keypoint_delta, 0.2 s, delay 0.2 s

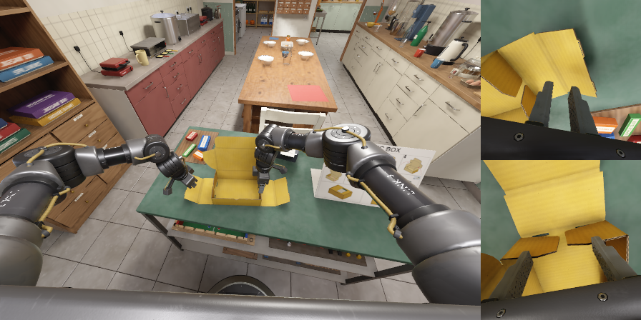R 97 670 445, -2 100 1, -2 1 -100, 78. L -228 649 431, 10 96 25, -79 -8 61, 22. Base. Head 2 49. Camera 752, 0 75 66, 100 0 0

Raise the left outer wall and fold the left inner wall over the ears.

R501510502500501501500499492 L467511511481501491494498513 B500500500
